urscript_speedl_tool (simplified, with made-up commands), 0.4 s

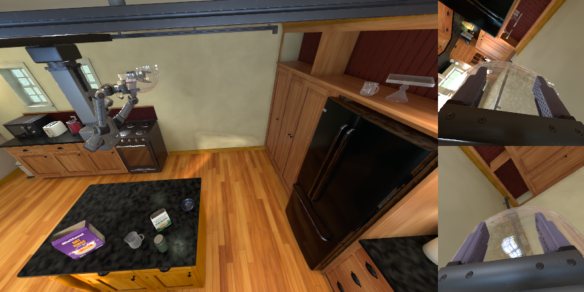R -681 300 1281, 89 -2 45, -17 91 38, 75. L -695 304 1593, 93 1 -37, 15 -92 36, 75. Base. Camera 1367, -3 59 81, 100 5 0

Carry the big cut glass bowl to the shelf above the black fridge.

right: speedl(in_tool([0.000, 0.000, 0.000, 0.00, 0.00, 0.00]), a=5)
right: rq_move(54)
left: speedl(in_tool([0.000, 0.001, 0.001, 0.00, -0.02, 0.00]), a=5)
left: rq_move(54)
set_base([0.142, 0.000, 0.004])
